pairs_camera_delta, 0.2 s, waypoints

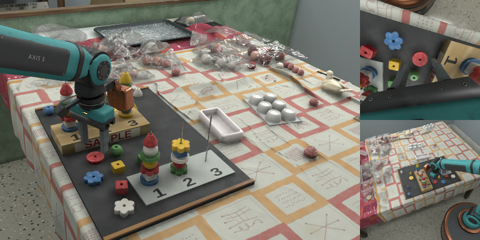R -229 63 973, -7 85 52, -86 -31 41, 58. Camera 636, 7 -85 -52

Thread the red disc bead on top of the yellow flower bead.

position x=-1 y=+17 z=+10
